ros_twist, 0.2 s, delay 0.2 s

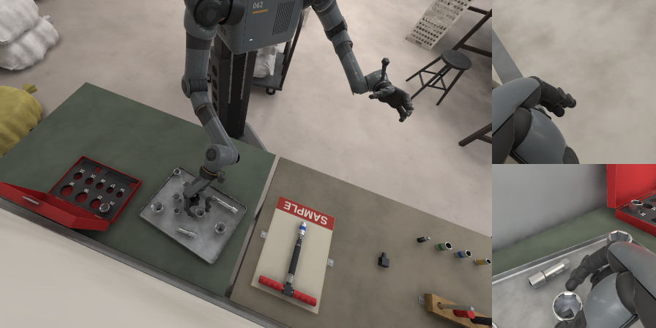R 517 -469 45, 58 -9 -81, -27 -96 -8, 23, tips 17 19 124, 26 74 125, 6 44 75, -13 41 66. L 559 233 342, 27 -95 17, -93 -31 -20, 96, tips 17 13 122, 29 -106 123, 6 -107 125, -18 -107 121. Base. Camera 767 -516 854, -37 32 -87, 49 87 11

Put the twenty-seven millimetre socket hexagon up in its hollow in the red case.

right_twist: {linear: {x: 0.000, y: 0.000, z: 0.000}, angular: {x: 0.00, y: 0.00, z: 0.00}}
right_gripper: {position: 0.017}
right_thumb: {thumb_x: 0.000, thumb_y: -0.008, thumb_z: 0.000}
right_index: {index_x: -0.001, index_y: -0.011, index_z: 0.000}
right_middle: {middle_x: 0.000, middle_y: 0.000, middle_z: 0.000}
right_ring: {ring_x: 0.000, ring_y: 0.000, ring_z: 0.000}
left_twist: {linear: {x: 0.000, y: 0.000, z: 0.000}, angular: {x: 0.00, y: 0.00, z: 0.00}}
left_gripper: {position: 0.096}
left_thumb: {thumb_x: 0.000, thumb_y: 0.000, thumb_z: 0.000}
left_index: {index_x: 0.000, index_y: 0.000, index_z: 0.000}
left_middle: {middle_x: 0.000, middle_y: 0.000, middle_z: 0.000}
left_ring: {ring_x: 0.000, ring_y: 0.000, ring_z: 0.000}
cmd_vel: {linear: {x: 0.000, y: 0.000}, angular: {z: 0.00}}
